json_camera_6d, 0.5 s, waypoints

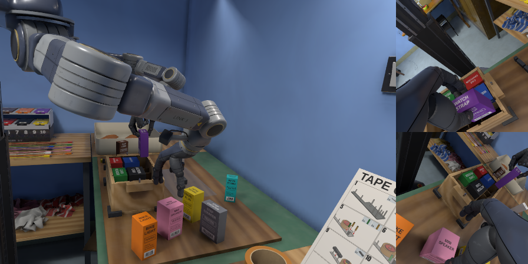R -80 148 733, -8 97 22, -68 -22 70, 82, tips 15 -2 124, 24 95 125, 6 95 125, -10 41 65, -22 39 60. L -210 3 1014, -5 96 27, 93 -5 37, 25, tips 15 -26 125, 24 -66 126, 7 -66 125, -10 -42 56, -22 -41 51. Base. Camera 462, 8 -97 -22
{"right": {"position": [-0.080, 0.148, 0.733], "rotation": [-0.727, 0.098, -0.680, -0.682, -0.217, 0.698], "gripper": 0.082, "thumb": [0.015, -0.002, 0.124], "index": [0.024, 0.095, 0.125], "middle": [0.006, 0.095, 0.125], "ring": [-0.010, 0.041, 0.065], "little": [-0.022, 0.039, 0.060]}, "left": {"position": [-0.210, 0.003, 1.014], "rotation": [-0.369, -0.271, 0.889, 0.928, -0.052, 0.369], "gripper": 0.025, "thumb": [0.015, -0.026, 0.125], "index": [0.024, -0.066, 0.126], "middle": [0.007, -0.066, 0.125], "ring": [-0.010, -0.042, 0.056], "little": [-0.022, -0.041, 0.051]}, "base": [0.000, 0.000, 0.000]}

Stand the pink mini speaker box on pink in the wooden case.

{"right": {"position": [-0.074, 0.166, 0.730], "rotation": [-0.714, 0.099, -0.694, -0.696, -0.209, 0.686], "gripper": 0.082, "thumb": [0.015, -0.002, 0.124], "index": [0.024, 0.096, 0.125], "middle": [0.006, 0.095, 0.125], "ring": [-0.010, 0.041, 0.065], "little": [-0.021, 0.039, 0.059]}, "left": {"position": [-0.210, 0.004, 1.015], "rotation": [-0.370, -0.267, 0.890, 0.928, -0.057, 0.368], "gripper": 0.010, "thumb": [0.016, -0.038, 0.122], "index": [0.023, -0.059, 0.124], "middle": [0.006, -0.061, 0.123], "ring": [-0.010, -0.043, 0.056], "little": [-0.021, -0.041, 0.051]}, "base": [0.000, 0.000, 0.000]}
